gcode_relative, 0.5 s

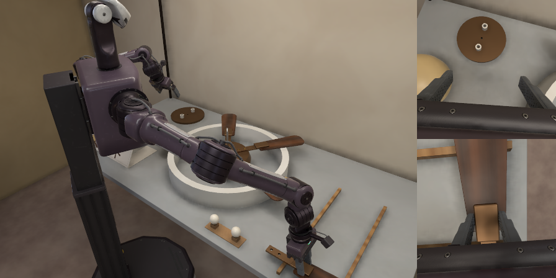R 459 -591 43, 9 -19 -98, -90 -44 0, 39. L 377 479 242, 44 33 -84, 59 -80 -1, 110. Base. Camera -54 -1084 944, 33 78 -53, 91 -41 -4

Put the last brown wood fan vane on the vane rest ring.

T1 G91 G1 X-7.2 Y36.6 Z92.4 A0.1 B0.0 C-6.2 S0.0
T2 G91 G1 X-0.3 Y0.0 Z0.2
